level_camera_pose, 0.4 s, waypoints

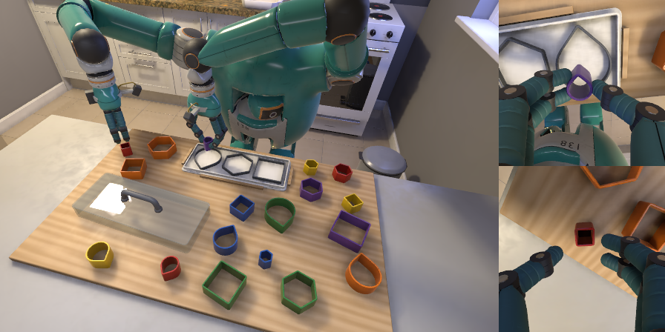R -344 474 632, 0 100 0, 45 0 -90, 40, tips 0 -29 145, 12 28 147, -12 28 147. L -98 478 614, 1 100 0, -91 1 42, 18, tips 0 18 145, 12 -18 146, -12 -17 146. Base. Camera 1424, 3 68 73, 100 -4 0
R414619408500600500545500410040t500500500i500500500m500500500 L475620403501600500409501542018t500500500i500500500m500500500 B500500500

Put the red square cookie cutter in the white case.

R414619408500600500545500411041 L475620403500600499408500538003t500492497i500507498m500505499
